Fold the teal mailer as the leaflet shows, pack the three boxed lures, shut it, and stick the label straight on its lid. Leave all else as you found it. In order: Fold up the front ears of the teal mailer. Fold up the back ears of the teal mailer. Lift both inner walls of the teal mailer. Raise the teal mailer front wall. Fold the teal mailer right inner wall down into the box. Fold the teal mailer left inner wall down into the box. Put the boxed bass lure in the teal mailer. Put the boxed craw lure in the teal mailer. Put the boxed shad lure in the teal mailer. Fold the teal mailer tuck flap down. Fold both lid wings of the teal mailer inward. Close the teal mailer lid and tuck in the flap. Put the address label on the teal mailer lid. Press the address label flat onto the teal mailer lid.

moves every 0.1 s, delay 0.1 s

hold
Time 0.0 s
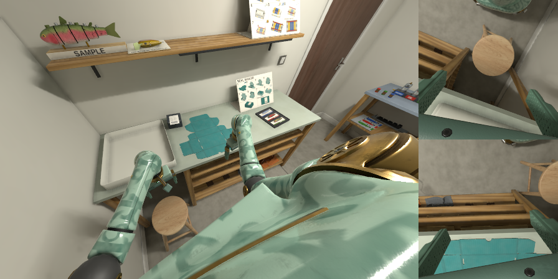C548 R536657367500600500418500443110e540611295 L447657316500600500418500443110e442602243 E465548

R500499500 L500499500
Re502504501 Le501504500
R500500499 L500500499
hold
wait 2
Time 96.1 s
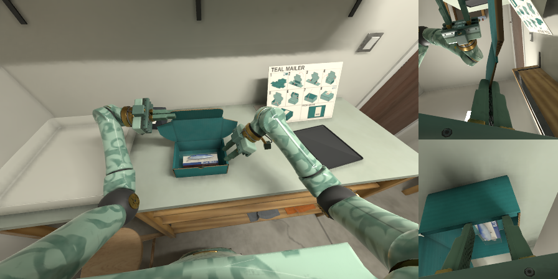C548 R516617334442582495509500400039e587598281 L470576344600500509492439579002e442598276 E494549

L501514490542500504500e501509489
L501515492542501504500e499508490
L501516494542501504500e499507492
L501517496542501504500e500505493
L500517498542501504500e500504495
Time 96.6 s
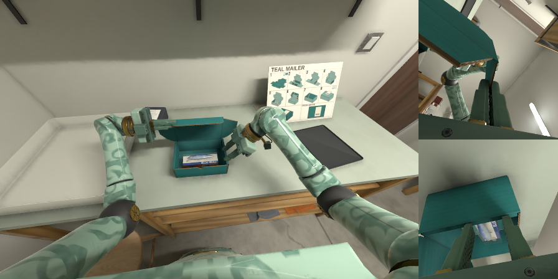C549 R516617333442582495509500400039e587598281 L470582341600499509497402520002e443602270 E494549

L500517500542501504500e499502497
L500516502542501504500e498501499
L500515504541500504500e503498502
L500514507541500504500e509494507
L499513509542501503500e512491511
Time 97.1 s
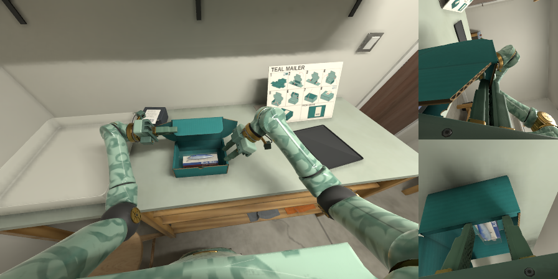C549 R516617333442582495509500400039e587598281 L470590342600500509505416446002e444602271 E494549

L499511510541501503500e511489513
L499508510536500503500e509489512
L500504506524500502500e506492508
L500502503512500501500e504496504
hold
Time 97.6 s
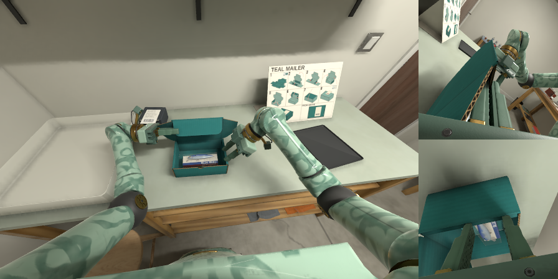C549 R516617333442582495509500400040e587598281 L470594346600500509508456411002e448597276 E494549

L500499500499500500518
L500496497490500499500
L497493494481500498511
R501500500 L483491491470500497500
R504495501 L468491489464500497506
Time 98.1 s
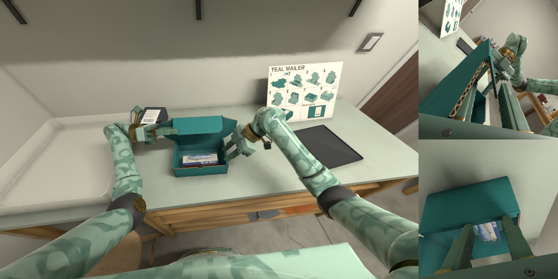C549 R516617333443582495509500400040e587598281 L467591343600500509507434425030e443600273 E494549

R508486503501500500500 L467493490470500498500
R513479503 L473494493478500498500e473502494
R516475504501500501500 L472493494476499498500
R516474505 L467491495470496499500
R514474505500500501500 L472492498467492502500
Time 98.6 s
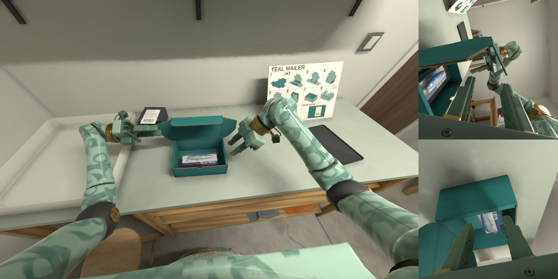C549 R523607335442581496509502400040e593592284 L450587339599502511505405470036e424601268 E494549

R514475505500500501500e510487507 L482493501467488505500
R515476507501500501500 L492494504468485507500
R515476508501500501500 L496495506468484508500e488500493
R514475508 L497495506467484509500e485495498
R513475509500499501500 L497495506467484509500e480490501
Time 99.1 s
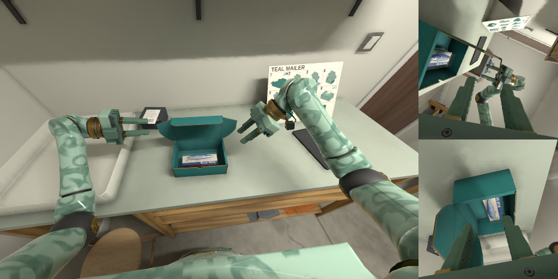C549 R531593339441580497509503400040e599583289 L445584342592527529517407534036e415601264 E494549

R513476510501499501500 L497494506468484509500e475485505
R512477511501500501496 L497494506468484509500e473480509
R509481515 L497495506467484509500e472474513
R505485519501500501500 L496495506467484509500e473468517
R500490523 L496495506467483509500e477463520
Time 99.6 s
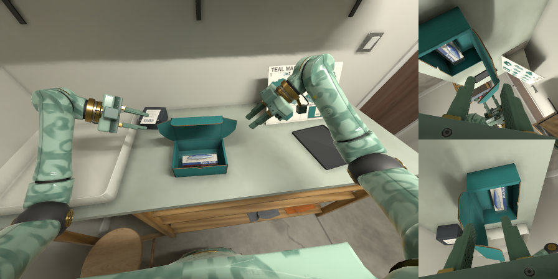C549 R536582347439579498509504401036e600575294 L443581345576560527511448585036e401589270 E494549

R496494524 L497496506468484509500e482461522
R493501520 L500500505472486508500e490465521
R491507513501501501500 L503504505476488507500e498474518
R491509506 L507507503485492505500
R493508501 L509509502493496502500
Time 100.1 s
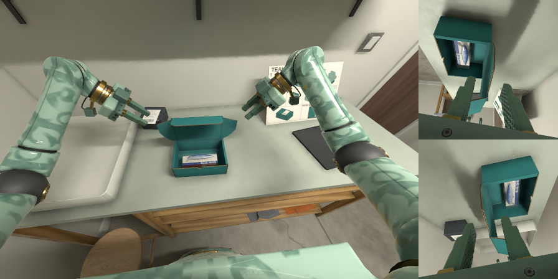C549 R532583356438579498509505401036e593575299 L444582348561578510492493599036e397573279 E494549

R495504499 L506506500
hold
L500500499500500500500
hold
L500499500
hold
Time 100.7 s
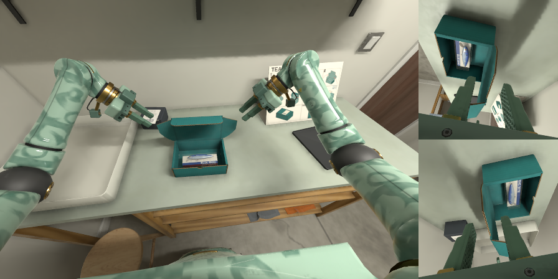C549 R531584356438579499509505400036e592575299 L446584348561578509491495599036e398574280 E494549

R496505500499500500500 L504505502499500500500
R487516501498501499500 L512516506498501500500
R481523502497501499494 L518523507498501500494
R480525501 L519524504
R484519499500500500488 L515519501500500500492
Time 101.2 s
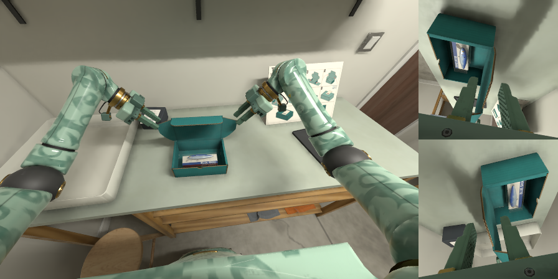C549 R524593356439579496508501400030e586579299 L452592351561579506492498600030e404577281 E494549

R491511498 L509511500
R497504499500500500478 L504504500500500500478
R499501500
hold
hold
R500500498500504501500 L501500498500496500500
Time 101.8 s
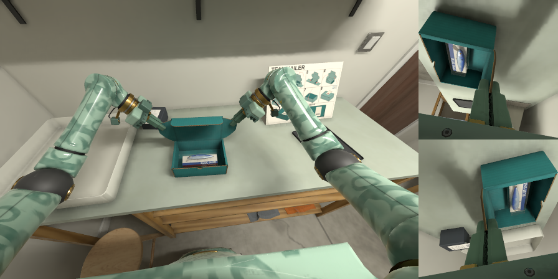C549 R522596356439579496508502400002e584581299 L454596351561579506492498600002e406579282 E494549

R500500495500512501500e505512489 L501500495500488500500
R499500492500521501500e508518482 L502500493500479499500e492518481
R498500490500530501500e511520477 L504500490500470499500e492522475
R496500489500536501500e510520476 L506500489500464499500e492521473
R494501488500540501500e504518479 L508500489500460499500e496518477
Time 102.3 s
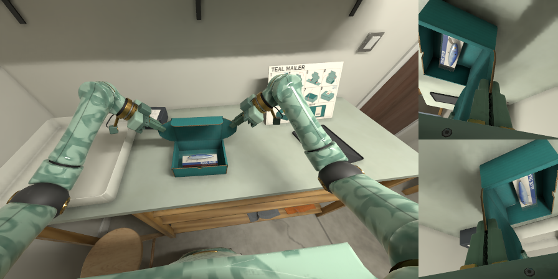C549 R522596353441578519472502404002e589590289 L455596348555578529457498590002e402588271 E494549

R492501488499541501500e496516485 L509499490500459499500e503516484
R491500490499541501500e486514492 L511499491500459498500e511514493
R490500492500541501500e474513499 L512499493500459498500e521512502
R488501494500542501500e462513502 L513499495500459498500e532511509
R489500495500539502500e454512502 L512499497500462498500e540510512
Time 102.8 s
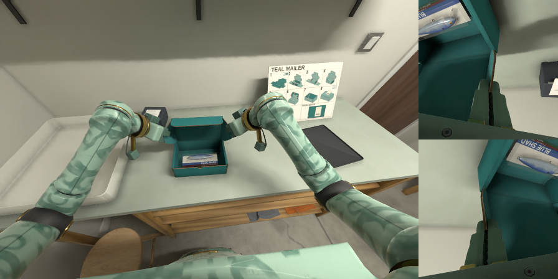C549 R518596348471578556413502451003e579598286 L460596344520578560406499534002e410596268 E494549

R490500497500533501500 L511498499500468498500
R493502496503524501500 L508500497504477499500
R496505492510513502500 L505503493510487499500
R500508487517506502500 L503506487517494500500
R502512484523502502500 L502509483523498501500e465504475
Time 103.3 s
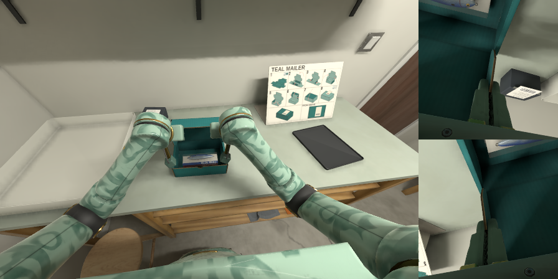C549 R514597345496571571400500495002e570602281 L464597341493571570401500489002e419601266 E494549

R503515483527501502500e547498486 L502512482527500501500e460500473
R502517483528500502500e540496486 L501514483528500501500e467499473
R502518485526500501500e528497487 L501515484526500501500e477500476
R502518488525500501500e518500488 L501516487524500501500e485501481
R501515491520500501500e509501491 L502513490520501501500
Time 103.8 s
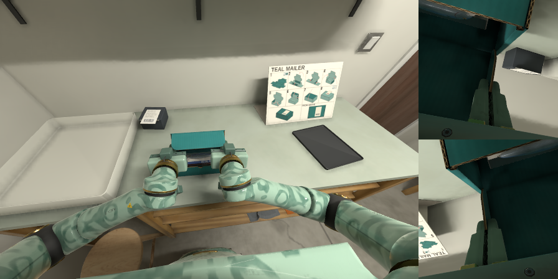C549 R514605337494529595400498495002e589601275 L465605333490530595401502489002e404601254 E494549

R501510494512500500500 L501508494512501500500
R501505497505499499518 L501503497505501499500
R501503500502498498500
R502501495500499498500
R502499484
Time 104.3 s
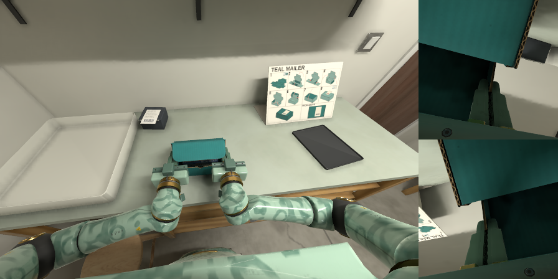C549 R515609334492513599400499492002e591601273 L465609331490514599401502489002e403602252 E494549

R502498476500500499500
R501497477
R504498485e505501494
R509499493e510496498 L500500500
R514499499498498498500
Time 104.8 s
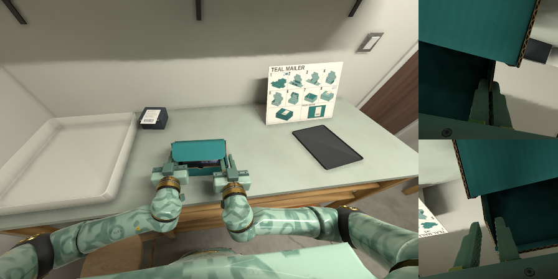C549 R517608325492514599400500492020e594602268 L465608331490515598401503490002e403601252 E494549

R515499501495494495500
R518496504491488489500
R522493507485481483500
R520486511481477479500e548435524
R511478516479475478500e534431529
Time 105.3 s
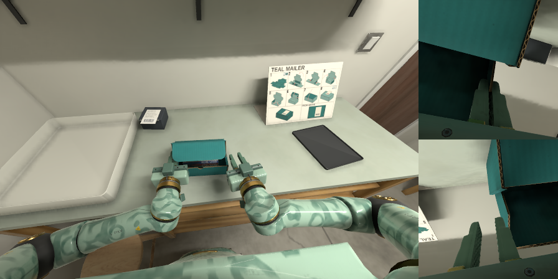C549 R526606327476534591406516469020e614582276 L465608331490514598401502490002e403601252 E494549

R501474518479475478500e518436531
R495472518480476478500
R490473516480476478540
R480479508479475478540
R471487498477474477540
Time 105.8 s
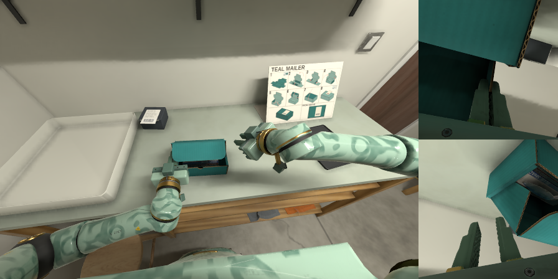C549 R525592336465575556441529425053e613553294 L465608331490514598401502490002e403601252 E494549

R464493490477473476540
R461496487478474477540
R460499486479475477540
R461504487481477479540
R461515490485483485519
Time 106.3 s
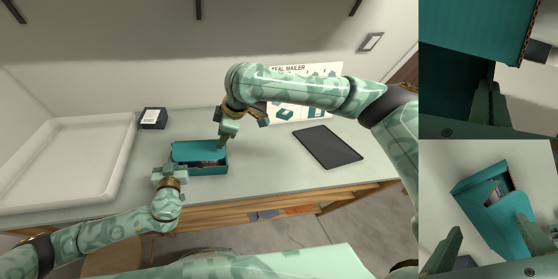C549 R503590330492600504498504400100e578539314 L465608331490514598401502490002e403601252 E494549

R465523493491490491500
R475523496496495496500
R484520497
R493517497
R498513496
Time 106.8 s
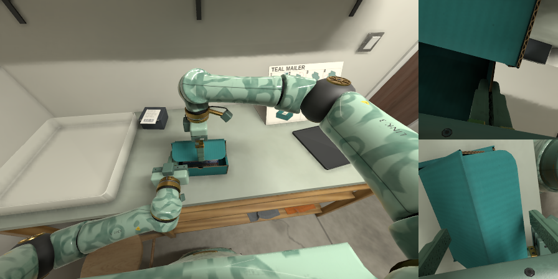C549 R491600328501600494509494401109e561544316 L465608331490514598401502490002e403601252 E494549

R500507498
hold
hold
L500500499501502501518
R501500499 L500500496501503502500
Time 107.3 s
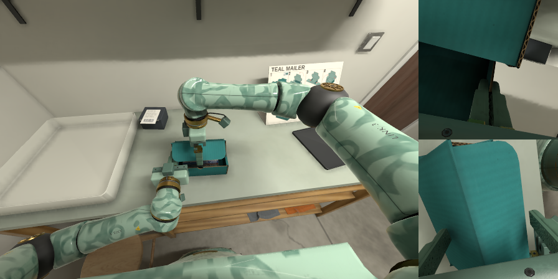C549 R491603328500600495508495400109e561545316 L465608331491514599401502490002e402601252 E494549

L500498487500502502500
R500500499 L501497478
L502496477
L501497481
L495498488e494498494
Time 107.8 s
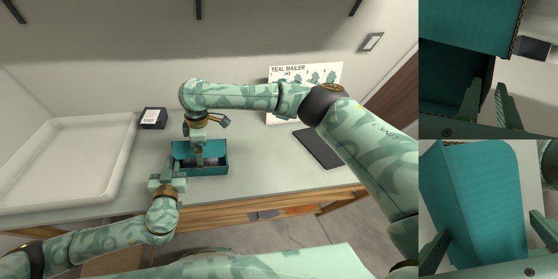C549 R491603328500600495508495400109e561545316 L466607322493514599400500493020e401602246 E494549

L489499494e488493496
L483499497500501504500e482488497
R500500499 L477498498499503510500e474481498
R501502496 L463496500497506519500e459466498
R502505493 L451495502496509525504e448449494
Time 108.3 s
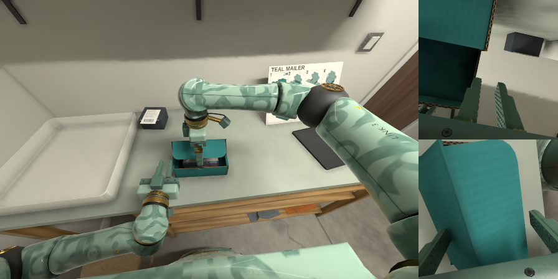C549 R491603327500600495508495400109e562545316 L454606320495515599401484498020e388593245 E494549

R502507492 L446494505495510529500e449440491
R501507494500501500491 L448494512495510530500e460440491
R501506497501501500500 L459495527495510531500
R501505501503500500476 L470497542495510531500
R500506506506500500500 L478499552495510530500
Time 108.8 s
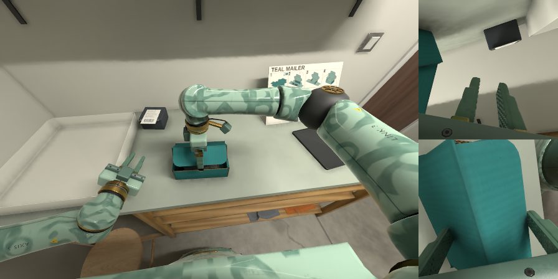C549 R491605326500600499507499400095e563547316 L431604328502524597422440517024e370566244 E494549

R500508510508500500476 L482499557495510531500
R500505513509500500500 L483498559495511531500e507484533
R500504510508500501497 L484498559495511530500e509482536
R500503507505500501500 L484499558496510530500e513482538
R501503503502500500500 L486499554496509528500
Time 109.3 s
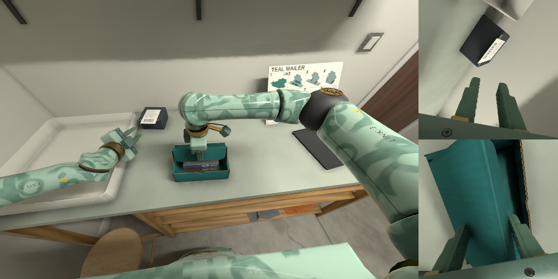C549 R491608330499599513508513401055e564548315 L421602359504535594471411535024e373557260 E494549

R501505499 L489499541496507522500
R501509495 L493500526497505515500
R501510493496500500500 L497500512
R501510494491500499500 L500500504
R501510495489500499500 L501501500500500501500
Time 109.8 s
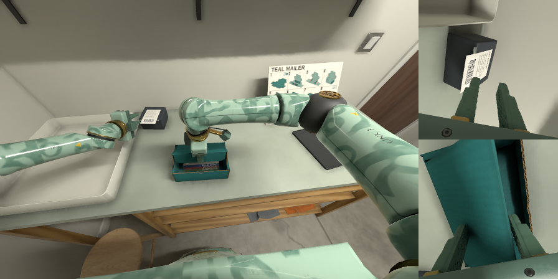C549 R491611329499599511508511401057e563550315 L416602375502541591500409541024e378552269 E494549

R501513496488500499507 L501501500
R501516495487500499500
R501516495489500499504
R501518494492500499500
R501518495
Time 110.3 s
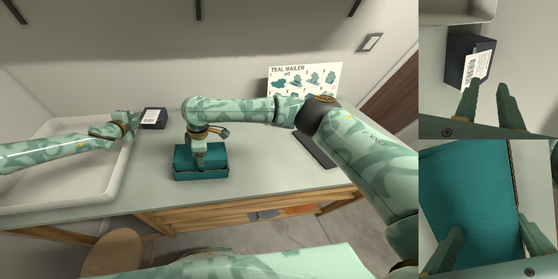C548 R491614327500600498508498400074e562553315 L416602375502540591501409540024e378553270 E494549

R501518496
R501516498
hold
R501508499
R501497499496500499500
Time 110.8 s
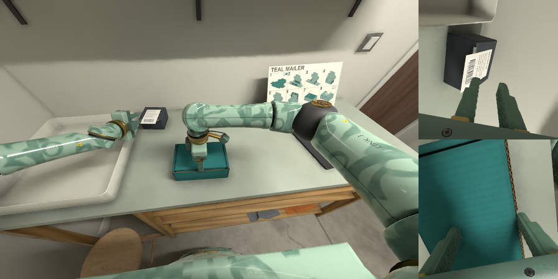C549 R492619326500600497507497400069e562555314 L416602375502541591501409541024e378553269 E494549

R503483500499500500500
R513472505502500500500
R527468511504500500460e527483501
R542475518503500500460
R553484523500500500460
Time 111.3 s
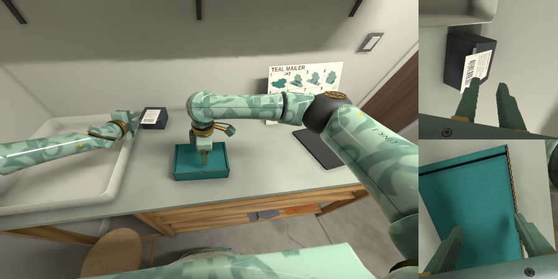C549 R500607329500600500508500400041e573548315 L416602375502541591501409541024e378553269 E494549

R558488525499500500470
R555490524
R542492518
R527495511
R513498506
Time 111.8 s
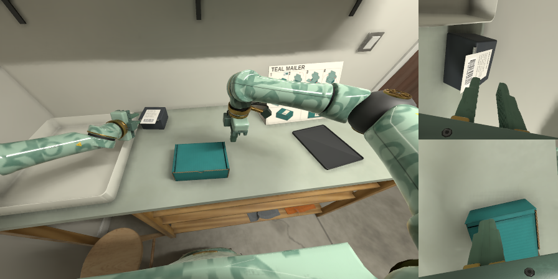C549 R526602341500600500507500400000e591545309 L416602375502541591501409541024e377552269 E494549

R504499502
hold
hold
hold
hold
L503506500500503498500
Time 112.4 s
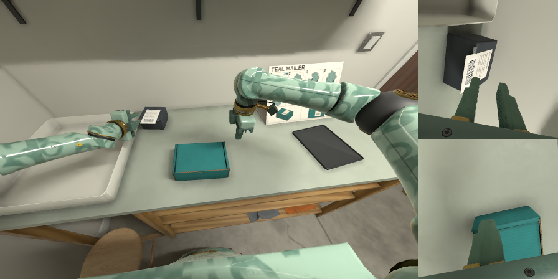C549 R528601342500600500507500400000e592545309 L416602375502541591501409541024e378552269 E494549

L506514501499507496500
L509522503499511495500
L511527505499513494500
L511526511499510495500
L509519517500506497500
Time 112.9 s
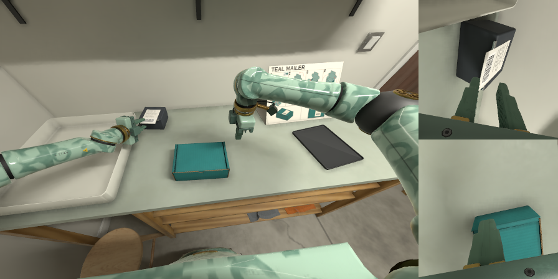C549 R528601342500600500507500400000e592545309 L421613378521541589500409542024e381560271 E494549

L507510518
L505503515501500500500
L503498509503500500500
L501497503504500500500
L499498499503500500500
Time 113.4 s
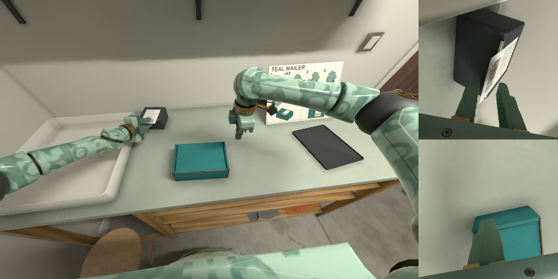C549 R528601342500600500507500400000e592545309 L423616385524537590500408538024e386566274 E494549

L500499499
hold
L500499500500500500476
hold
L500499500
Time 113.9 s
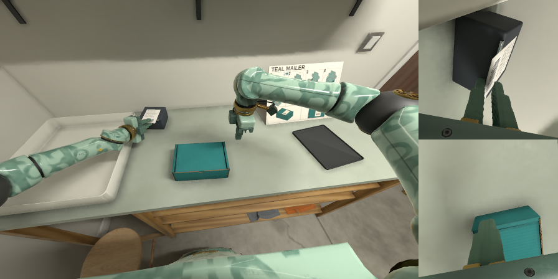C549 R528601342500600500507500400000e592545309 L423614385524536590500407537001e386567273 E494549

hold
hold
hold
hold
L500502498
